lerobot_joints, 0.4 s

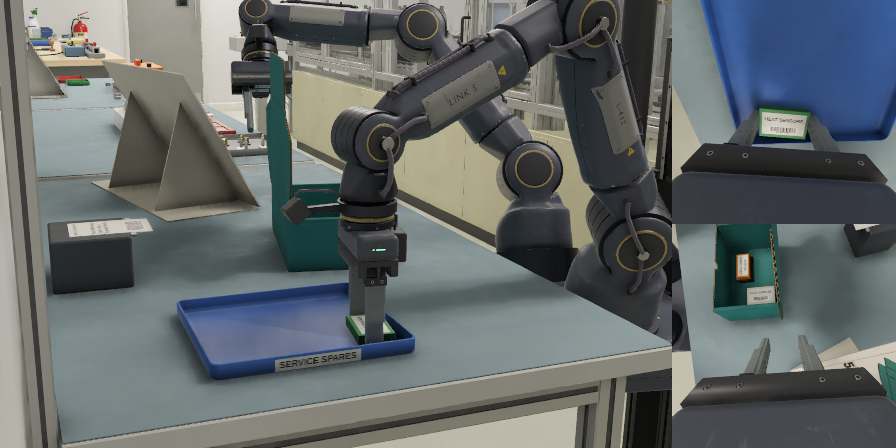R joints 11 33 4 49 12 100 -96, 550 -262 172, -1 56 -83, 100 1 0, 40. L joints -10 26 -32 86 -6 65 -13, 479 363 19, 0 0 -100, 6 -100 0, 68. Torso joints 389. Base. Camera 670 1343 397, -15 -96 -25, -99 15 0
{"right_j1.pos": 11.2, "right_j2.pos": 33.4, "right_j3.pos": 4.2, "right_j4.pos": 48.8, "right_j5.pos": 11.9, "right_j6.pos": 99.9, "right_j7.pos": -96.3, "right_grip.pos": 37, "left_j1.pos": -9.8, "left_j2.pos": 25.9, "left_j3.pos": -32.2, "left_j4.pos": 85.9, "left_j5.pos": -6.0, "left_j6.pos": 65.2, "left_j7.pos": -13.4, "left_grip.pos": 62, "t1.pos": 388.8, "forward.pos": 0.0, "left.pos": 0.0, "turn_left.pos": 0.0}

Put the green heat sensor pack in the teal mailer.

{"right_j1.pos": 11.2, "right_j2.pos": 33.3, "right_j3.pos": 4.2, "right_j4.pos": 48.8, "right_j5.pos": 11.9, "right_j6.pos": 99.8, "right_j7.pos": -96.4, "right_grip.pos": 37, "left_j1.pos": -12.2, "left_j2.pos": 23.2, "left_j3.pos": -32.2, "left_j4.pos": 82.6, "left_j5.pos": -7.4, "left_j6.pos": 71.5, "left_j7.pos": -12.2, "left_grip.pos": 53, "t1.pos": 388.9, "forward.pos": 0.2, "left.pos": 0.0, "turn_left.pos": 0.0}
